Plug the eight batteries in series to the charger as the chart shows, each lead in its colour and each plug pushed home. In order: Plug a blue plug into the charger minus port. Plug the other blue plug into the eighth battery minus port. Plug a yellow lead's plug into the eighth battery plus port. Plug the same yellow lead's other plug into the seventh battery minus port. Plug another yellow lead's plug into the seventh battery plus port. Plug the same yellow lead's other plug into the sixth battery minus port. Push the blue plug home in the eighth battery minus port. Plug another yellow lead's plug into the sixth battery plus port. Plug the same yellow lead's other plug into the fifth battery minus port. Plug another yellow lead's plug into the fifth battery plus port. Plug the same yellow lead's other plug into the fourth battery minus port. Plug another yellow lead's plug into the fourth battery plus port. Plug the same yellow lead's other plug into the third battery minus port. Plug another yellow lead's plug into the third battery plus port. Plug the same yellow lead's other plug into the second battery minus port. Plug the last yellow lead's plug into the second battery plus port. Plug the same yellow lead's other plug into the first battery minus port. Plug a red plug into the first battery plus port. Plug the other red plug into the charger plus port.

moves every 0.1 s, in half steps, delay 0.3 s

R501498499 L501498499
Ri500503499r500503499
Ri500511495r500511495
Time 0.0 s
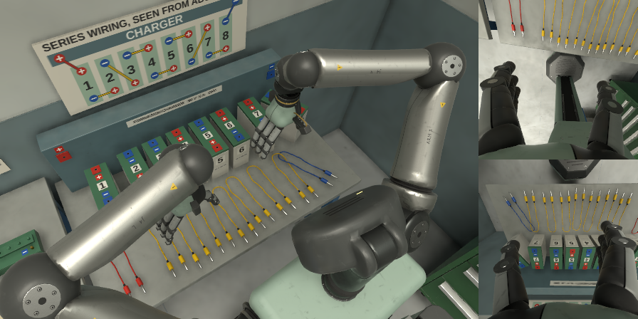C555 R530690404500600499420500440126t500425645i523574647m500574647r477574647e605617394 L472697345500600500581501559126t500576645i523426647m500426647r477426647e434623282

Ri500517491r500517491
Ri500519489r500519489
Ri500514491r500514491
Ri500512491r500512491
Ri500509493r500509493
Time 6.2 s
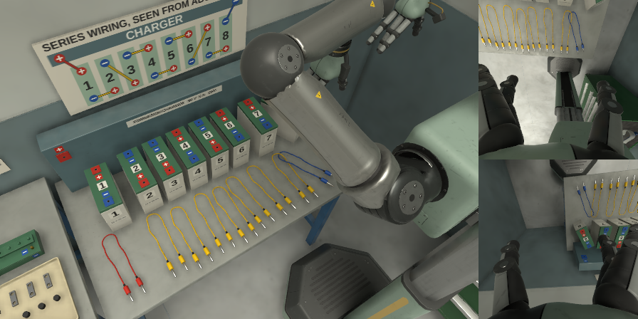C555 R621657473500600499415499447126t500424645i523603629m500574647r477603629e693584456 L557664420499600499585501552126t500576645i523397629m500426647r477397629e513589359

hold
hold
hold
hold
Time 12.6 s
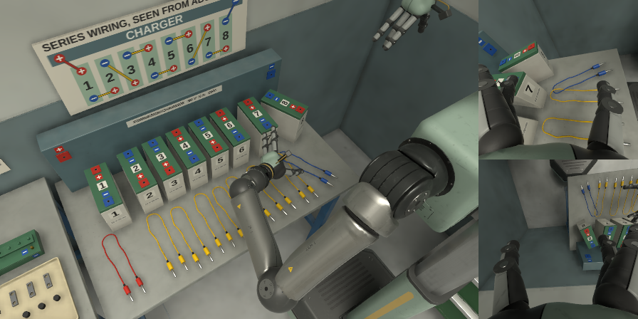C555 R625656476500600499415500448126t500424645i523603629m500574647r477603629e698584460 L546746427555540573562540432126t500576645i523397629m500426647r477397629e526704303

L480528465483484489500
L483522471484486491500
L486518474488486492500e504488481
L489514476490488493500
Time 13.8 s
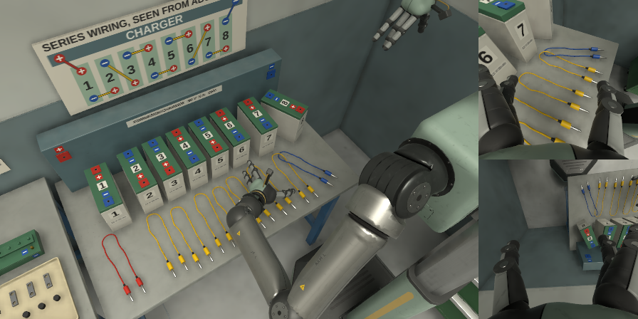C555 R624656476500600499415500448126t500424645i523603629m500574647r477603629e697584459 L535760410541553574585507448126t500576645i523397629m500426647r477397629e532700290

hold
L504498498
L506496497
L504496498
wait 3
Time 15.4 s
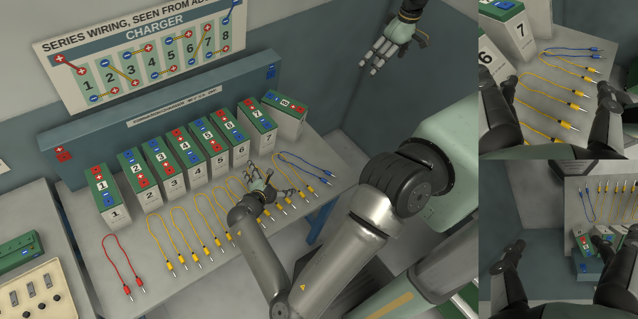C555 R617678469500600499418500442105t500437646i523603629m500560647r477603629e692589466 L535760410541553574585507448126t500576645i523397629m500426647r477397629e532699290

R465604465500490503500t500507500m500489496e432546530
R463604466499490504500t500508500m500489491e427552525
R463602466499490504500t500509500m500489487e426556521
R463602466500490503500t500509497m500489488e421560517
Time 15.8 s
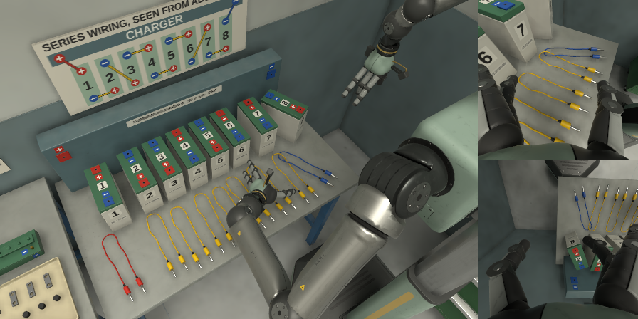C555 R608700461500600498423499436085t500444645i523603629m500547646r477603629e679597473 L535760410541553574585507448126t500576645i523397629m500426647r477397629e532699290

R465602465500490503500t500509494m500490492e421564512
R466602466500490503500t500509492m500490497e424568506
R466604466500490503500t500509489m500494499e425574501
R463604466500490503500t500510489m500495500e429576497
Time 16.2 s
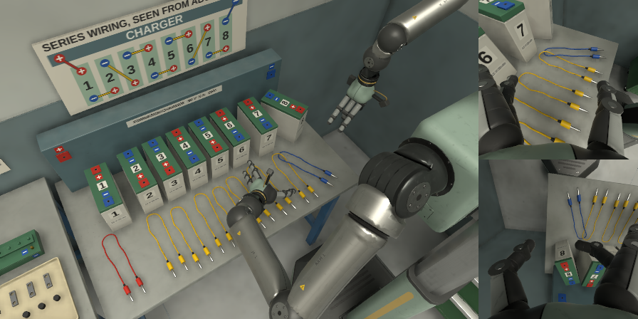C555 R600723454499600497428497431061t500453644i523603629m500532633r477603629e662609478 L535760410541553574585507448126t500576645i523397629m500426647r477397629e532699290

R463600466500490503500t500510491m500495500e429580489
R465602465500490503500t500508495e431584483
R463602466500490503500t500507499
R468602467500490503500t500506501e454596482
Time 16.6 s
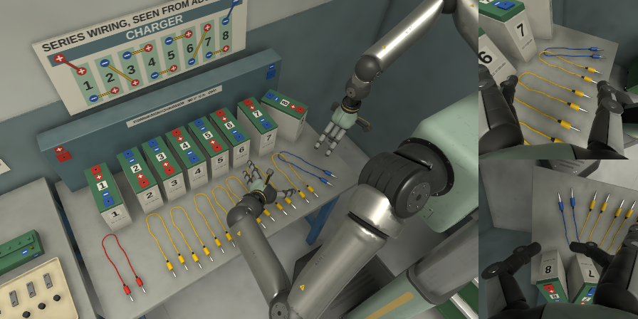C555 R591746446498600497433496426040t500466632i523603629m500524631r477603629e645624478 L535760410541553574585507448126t500576645i523397629m500426647r477397629e532699290

R471598470500492503500t500504501e470610483
R479592478500494503500t500503499i500499501m500496498r500499501e488606486
R490580488t500501500i500499500m500500499r500499500e497594486
R498564496t500503500i500500499m500501500r500500499e502568489
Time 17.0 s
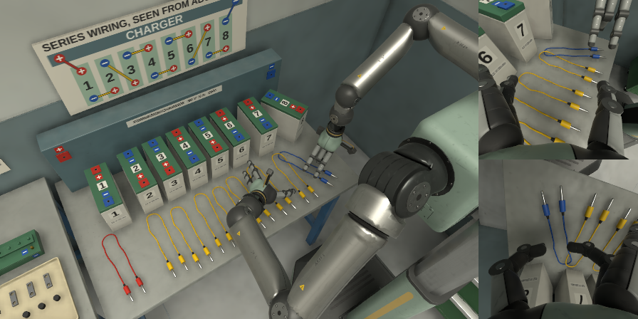C555 R584768439498600496438496421029t500474629i523603629m500521631r477603629e632643474 L535760410541553574585507448126t500576645i523397629m500426647r477397629e532699290

R501548499t500502499i500499500m500498499r500499500e497542489
R500522500t500501500i500501499m500501501r500501499e495514493
Rt500501500i500500501r500500501e501508499
Rt500501500
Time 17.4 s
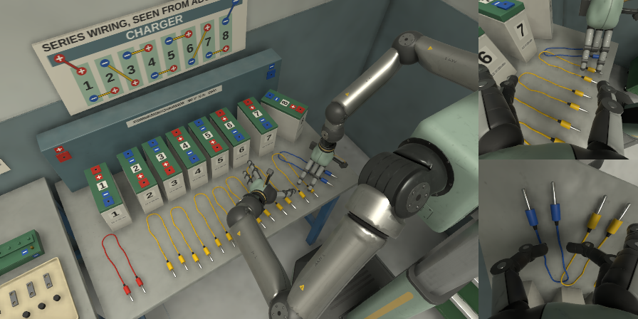C555 R581784436497600496440495420026t500476629i523601630m500520630r477601630e631663471 L535760410541553574585507448126t500576645i523397629m500426647r477397629e532699290

Ri500501500r500501500
hold
R503498500
R504498498
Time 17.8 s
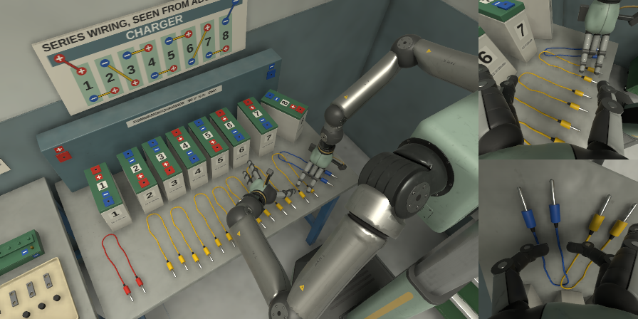C555 R581786436497600496440495420025t500477629i523602629m500520631r477602629e631665470 L535760410541553574585507448126t500576645i523397629m500426647r477397629e532699290

R506496500
hold
R503498500
hold
hold
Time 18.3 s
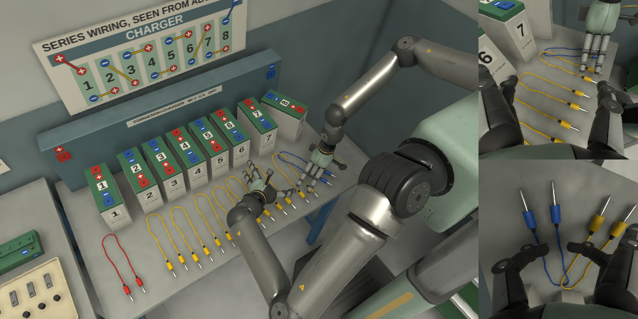C555 R581786436497600496440495420025t500478629i523602630m500520631r477602630e631665471 L535760410541553574585507448126t500576645i523397629m500426647r477397629e532699290

R503514494500498500500e501520496
R502528491e507540493
R502532491500498500500
R501528496
R501524499
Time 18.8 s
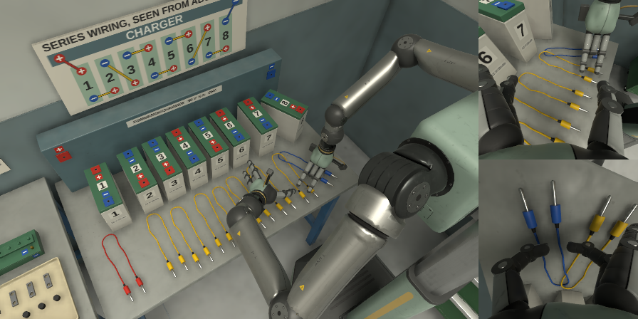C555 R581787436497600496440495420025t500478629i523602630m500520631r477602630e631667470 L535760410541553574585507448126t500576645i523397629m500426647r477397629e532699290

R503520497
R504512498
Rt500500501r500501499
Rr500501499
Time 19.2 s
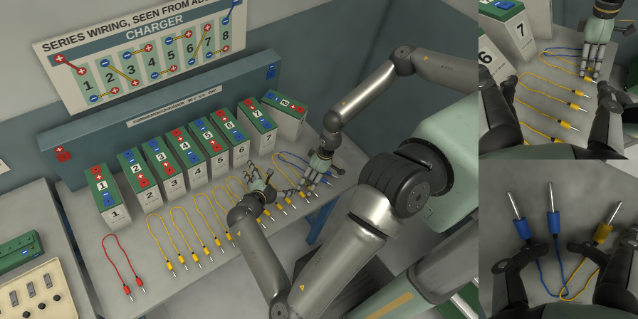C555 R581794435497600496441495420025t500478629i523602630m500520631r477602629e632674468 L535760410541553574585507448126t500576645i523397629m500426647r477397629e532699290

hold
Rr500501499
R510500493t500499502
R518496487r500501499
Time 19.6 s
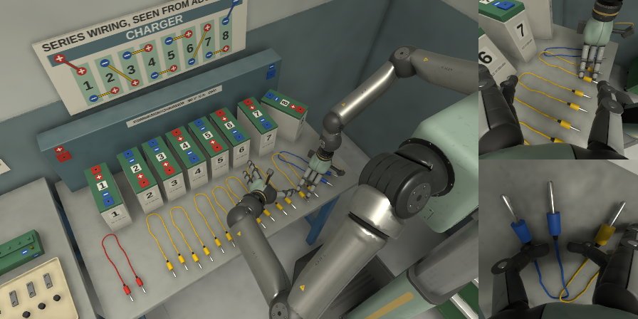C555 R581794435497600496441495420024t500478628i523602630m500520631r477603629e632674468 L535760410541553574585507448126t500576645i523397629m500426647r477397629e532699290

R525496482
R529498480
R530498479t500500501
R529500480
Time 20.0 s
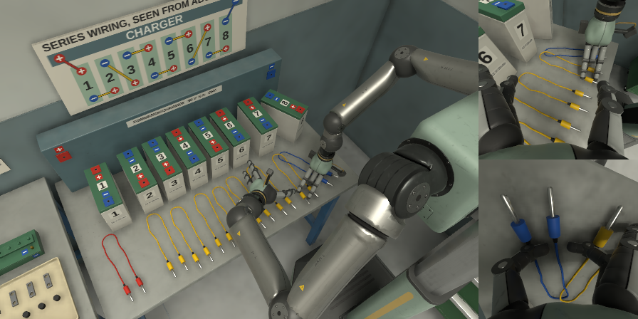C555 R582794434497600496441495420025t500478629i523602630m500520631r477603629e632674469 L535760410541553574585507448126t500576645i523397629m500426647r477397629e532700290

R529500480r500499500
R529500480t500501500
R529500480r500501499
R528500482r500502499e501500501
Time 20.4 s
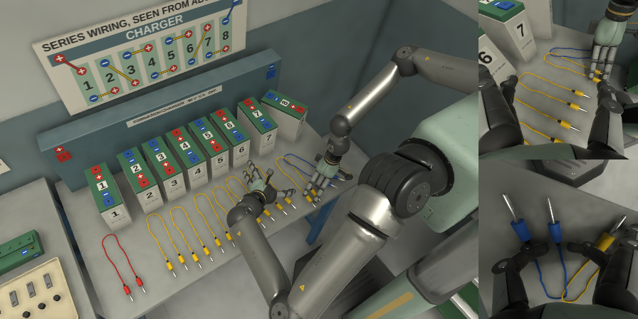C555 R588794430497600496441495419025t500477630i523602630m500520631r477603629e635674470 L535760410541553574585507448126t500576645i523397629m500426647r477397629e532699290

R517500488r500502498
Rt500501499r500502498
R501500499
Rt500500499
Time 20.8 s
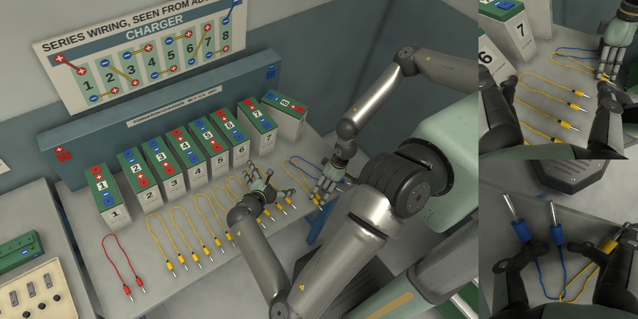C555 R594794426497600496441495420025t500478630i523602630m500520631r477601631e637675471 L535760410541553574585507448126t500576645i523397629m500426647r477397629e532700290

hold
hold
hold
hold
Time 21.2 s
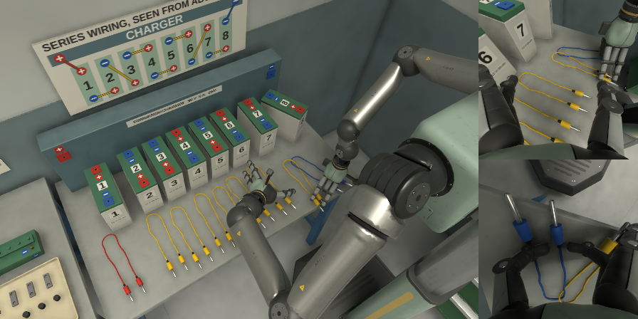C555 R594794425497600496441495420024t500478629i523602630m500520631r477603629e636675471 L535760410541553574585507448126t500576645i523397629m500426647r477397629e532700290

Rt500501500i500501499m500499500
Rt500505500m500495500
hold
Rm500495500
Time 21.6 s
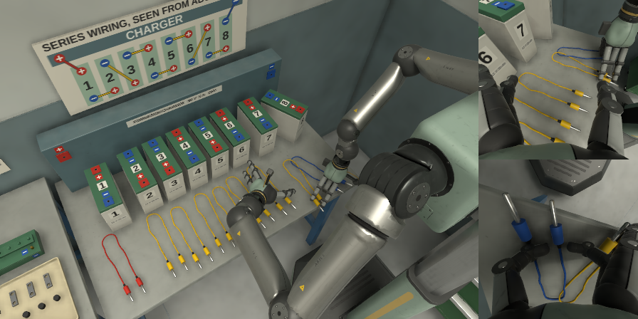C555 R594794425497600496441495420025t500478629i523602630m500520631r477603629e636675471 L535760410541553574585507448126t500576645i523397629m500426647r477397629e532700290

Rt500504500m500495500
Rm500495500
Rt500503500m500495500
Rt500504500m500495500
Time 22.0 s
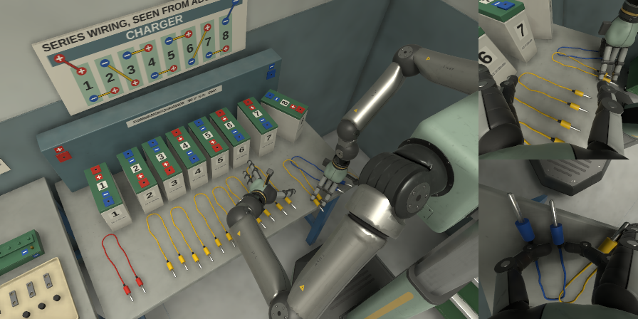C555 R594794425497600496441495420016t500482629i523601631m500516631r477603629e636675471 L535760410541553574585507448126t500576645i523397629m500426647r477397629e532700290

Rt500504500m500495500
Rt500504500m500495500
Rt500505500m500495500
Rt500500499m500499499
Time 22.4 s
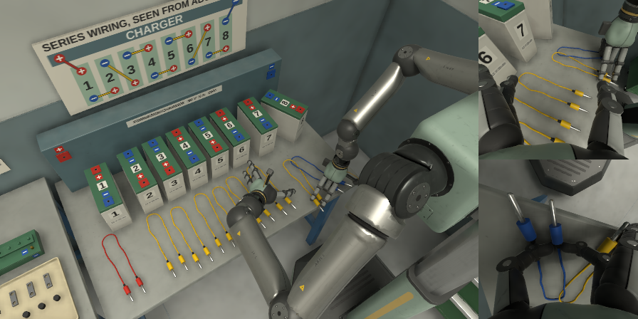C555 R594794425497600496441495420008t500484629i523601631m500510631r477603629e636675471 L535760410541553574585507448126t500576645i523397629m500426647r477397629e532700290

Rt500503498i500500499m500495497r500498502
Rt500505497i500496503m500492495r500494505
Ri500493506
Ri500493505r500494505
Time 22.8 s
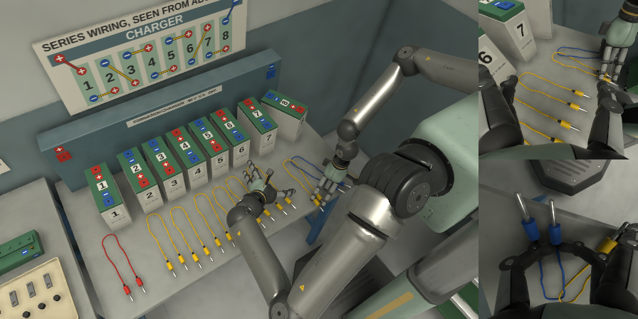C555 R594794425497600496441495420003t500487630i523601631m500507632r477603629e636675471 L535760410541553574585507448126t500576645i523397629m500426647r477397629e532700290

Ri500495504r500494505
Rr500494505
Ri500495503r500494505
Ri500497502r500493505
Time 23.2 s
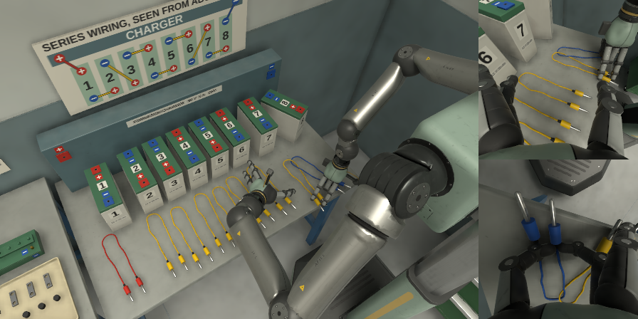C555 R594794425497600496441495420001t500488629i523594637m500507631r477598633e636675471 L535760410541553574585507448126t500576645i523397629m500426647r477397629e532700290

hold
Ri500496502
hold
Ri500497502r500495503
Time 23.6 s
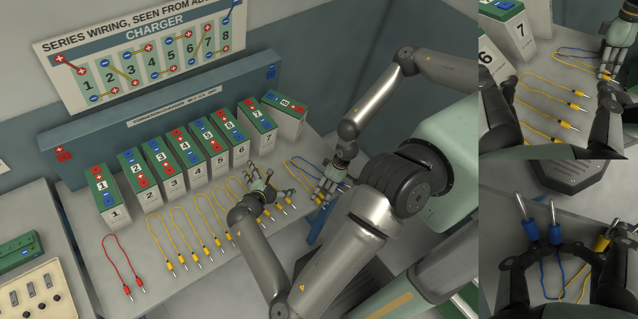C555 R594794425497600496441495420001t500488629i523589640m500507631r477593637e636675471 L535760410541553574585507448126t500576645i523397629m500426647r477397629e532700290

Ri500495503
hold
Ri500497501r500494504
hold
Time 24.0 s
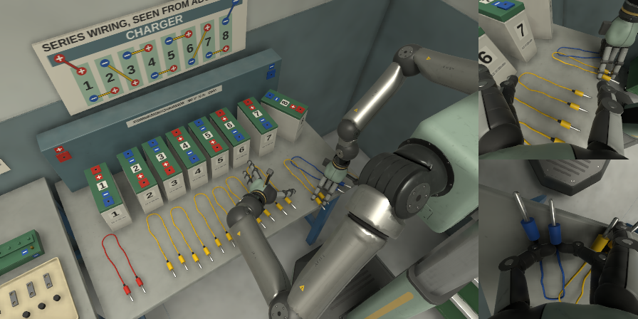C555 R594793425497600496441495420001t500488629i523587641m500507631r477592638e637675471 L535760410541553574585507448126t500576645i523397629m500426647r477397629e532700290

Ri500497502r500494504
Ri500494503r500496503
hold
R504502501501500499500i500496502r500497502
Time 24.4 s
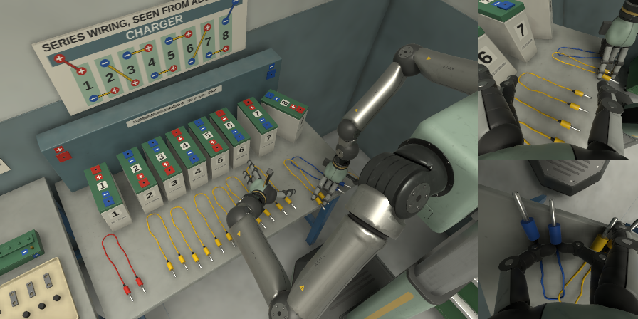C555 R594793425496600496441494419001t500488629i523586641m500507631r477591639e637675471 L535760410541553574585507448126t500576645i523397629m500426647r477397629e532700290

Ri500495502r500498501
hold
hold
R503502503i500493503
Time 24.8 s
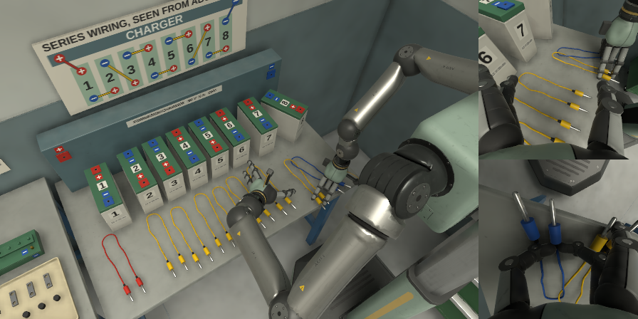C555 R594793425496600495441494419001t500488629i523585642m500507631r477590639e637675471 L535760410541553574585507448126t500576645i523397629m500426647r477397629e532700290

hold
hold
hold
hold
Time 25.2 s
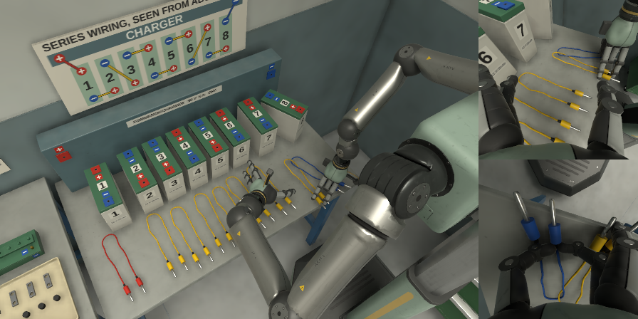C555 R594793425496600495441494419001t500488629i523583642m500507631r477589640e637675471 L535760410541553574585507448126t500576645i523397629m500426647r477397629e532700290

hold
R500502506499500501500
R496500510493500505500
R487500518
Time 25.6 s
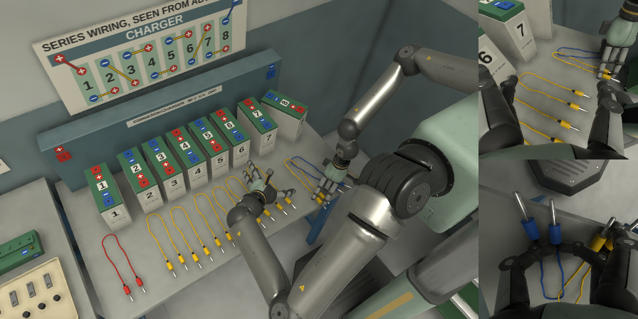C555 R594793425496600495441494419001t500488629i523583642m500507631r477589640e637675471 L535760410541553574585507448126t500576645i523397629m500426647r477397629e532700290

R475500524
R471500522
R471500522
R471500522
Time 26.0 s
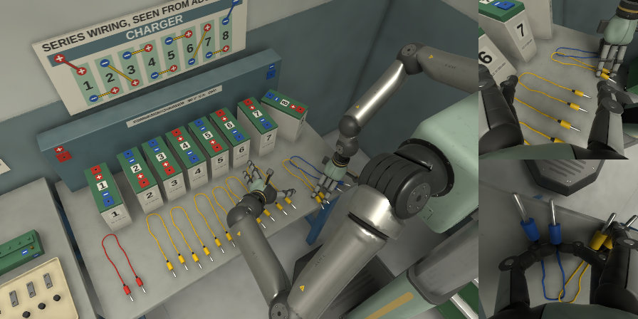C555 R593793427494599491442489419001t500488629i523581643m500507631r477585642e639674473 L535760410541553574585507448126t500576645i523397629m500426647r477397629e532700290

R475500521
R485500513
hold
hold
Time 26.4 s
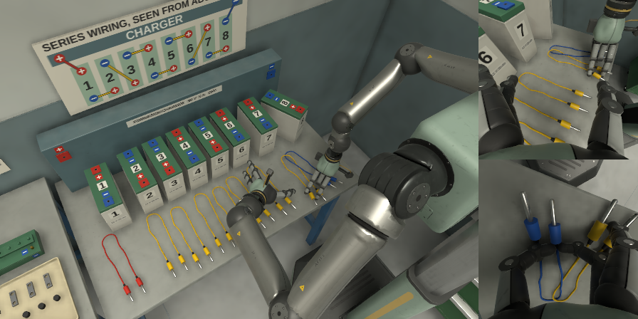C555 R586793431494599491442489419001t500488629i523581643m500507631r477585643e637674472 L535760410541553574585507448126t500576645i523397629m500426647r477397629e532700290

hold
hold
R500482500500498500500
R503464503499496501500
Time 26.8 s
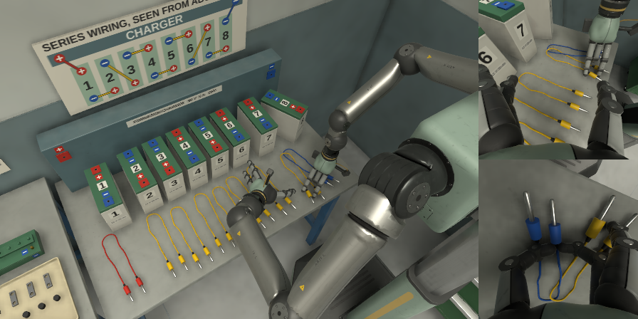C555 R584793433494599491442489419001t500488629i523580643m500507631r477585643e636674472 L535760410541553574585507448126t500576645i523397629m500426647r477397629e532700290

R509456511496492504500e518464522
R519462518494490503500e528464526
R531476531494490503500e539472528
R541492544494492503500e549482529
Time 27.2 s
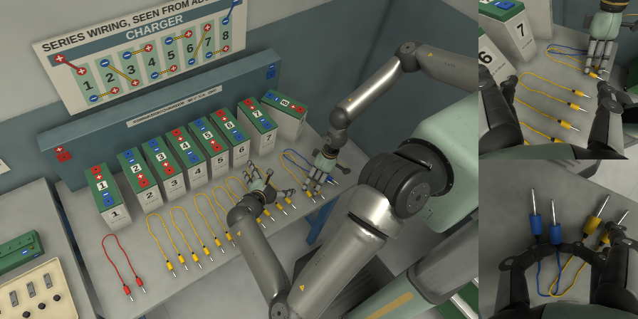C555 R584789433494599490443489419001t500488629i523578645m500507631r477584643e637671473 L535760410541553574585507448126t500576645i523397629m500426647r477397629e532700290

R547500549494490503500e561492529
R543502545493490505500e567508524
R531512529e549518512
R516522515
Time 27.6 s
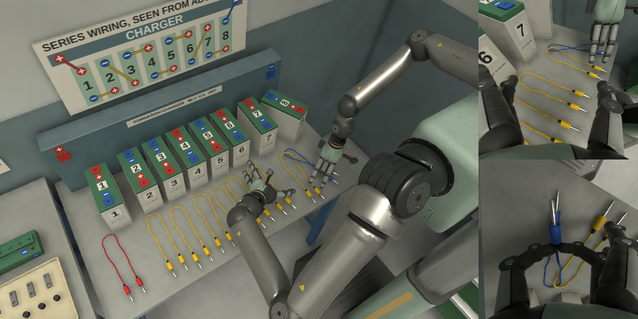C555 R590784439492599486449484415001t500488629i523578645m500507631r477584643e646665479 L535760410541553574585507448126t500576645i523397629m500426647r477397629e532700290

R506516503
R501506499
R501500499
hold
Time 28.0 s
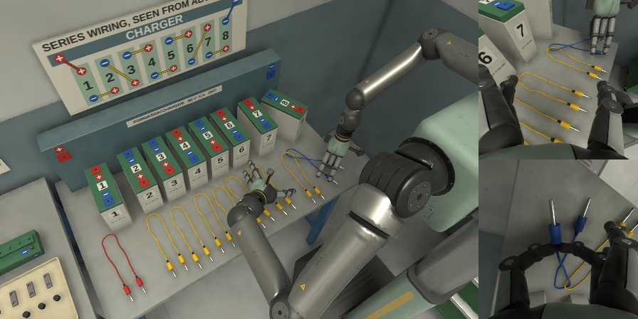C555 R596787446491598483454480414001t500488629i523578645m500507631r477584643e655668482 L535760410541553574585507448126t500576645i523397629m500426647r477397629e532699290

hold
hold
R501508499t500506496i500502499m500489494r500506496
R501516499t500509494m500485490
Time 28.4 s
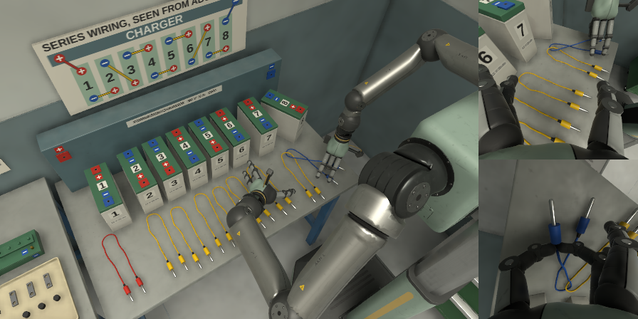C555 R596788446491598483453480414001t500488629i523578645m500507631r477584643e655668482 L535760410541553574585507448126t500576645i523397629m500426647r477397629e532699290

R503520500t500510494i500501500r500505497
R503518500t500509494
R503510500t500505496i500506497m500492494r500508495
Rt500496499i500514492m500505498r500507495
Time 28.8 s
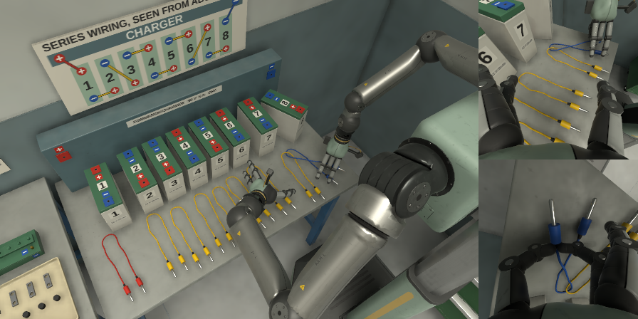C555 R596790446491598483453480414000t500488629i523579644m500506630r477585642e655670481 L535760410541553574585507448126t500576645i523397629m500426647r477397629e532699290

Rt500490501i500518489m500513500r500511491
Rt500489502i500517489m500515501r500510492
Rt500491501i500512491r500509493
Rt500496500m500506501
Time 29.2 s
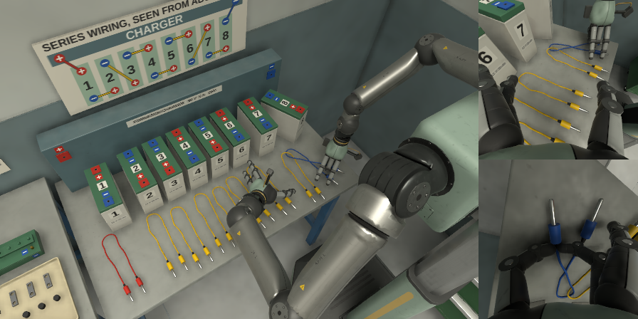C555 R596792446491598483453480414002t500487628i523584642m500507630r477591639e655671481 L535760410541553574585507448126t500576645i523397629m500426647r477397629e532699290

R503500500m500501500
Ri500503497r500503497
hold
hold
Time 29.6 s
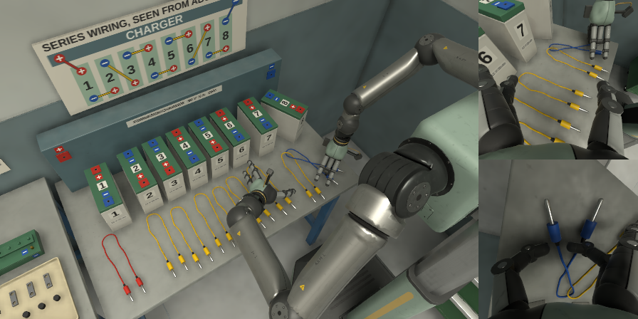C555 R596792446491598483453480414025t500478629i523601631m500521631r477599632e655671481 L535760410541553574585507448126t500576645i523397629m500426647r477397629e532699290

hold
R501498499
hold
R503498497
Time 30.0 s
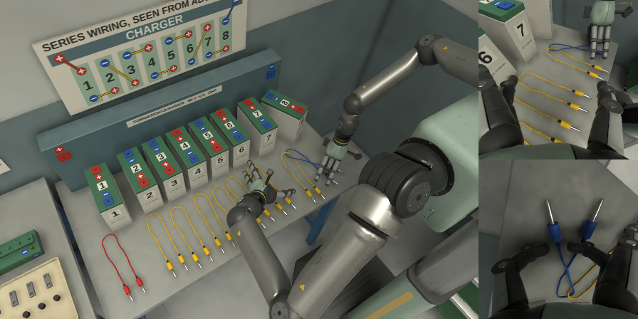C555 R596792446491598483453480414025t500478629i523601631m500520631r477602629e655671481 L535760410541553574585507448126t500576645i523397629m500426647r477397629e532699290

R511500494
R521500489
R528500488
R526500486e521508503
R518504489e518514501
R511510494e514522497
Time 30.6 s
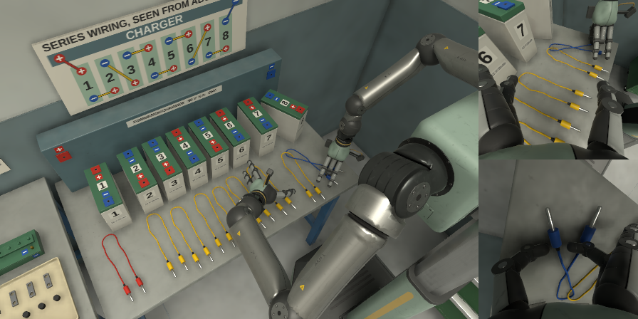C555 R599793445491598483453481414025t500478629i523601631m500520631r477602629e656672481 L535760410541553574585507448126t500576645i523397629m500426647r477397629e532699290

R507508498500498500500
hold
hold
R507502495
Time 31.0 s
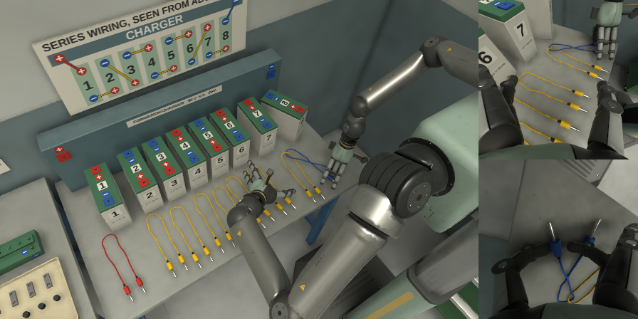C555 R602793443491598483453481414024t500478628i523601631m500520631r477602629e660674481 L535760410541553574585507448126t500576645i523397629m500426647r477397629e532699290

R508498494t500500502i500502498m500498500
R507498498t500504501m500495500
hold
Rt500504500m500495500
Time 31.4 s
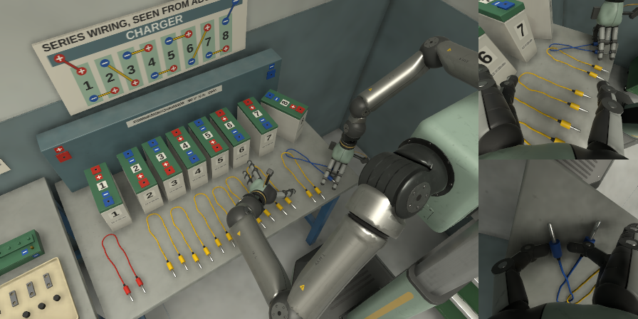C555 R603793443491598483454481413024t500478628i523601631m500520631r477602629e661674481 L535760410541553574585507448126t500576645i523397629m500426647r477397629e532699290

Rt500503500m500495500
R501498499t500503500m500495500
Rt500503500m500495500
Rt500500499m500497498
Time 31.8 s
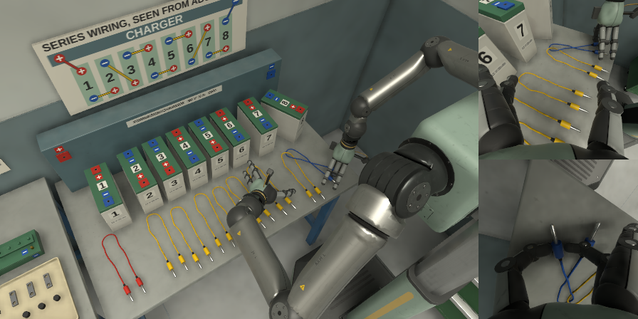C555 R603793443491598483454481413015t500482629i523600632m500515631r477602629e661674482 L535760410541553574585507448126t500576645i523397629m500426647r477397629e532699290

Rt500504497i500500499m500492495r500496504
Rt500507495i500497503m500487491r500494505
Rt500508495i500494505m500487492r500494505
Rt500509496i500494504m500486493r500494505
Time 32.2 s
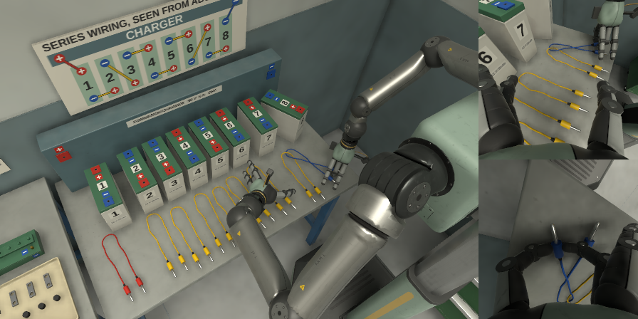C555 R603793443491598483454480413012t500483629i523600632m500513631r477602629e661674482 L535760410541553574585507448126t500576645i523397629m500426647r477397629e532699290

Rt500509496i500494504r500494505
Ri500495503r500493505
Ri500493504m500486492
hold
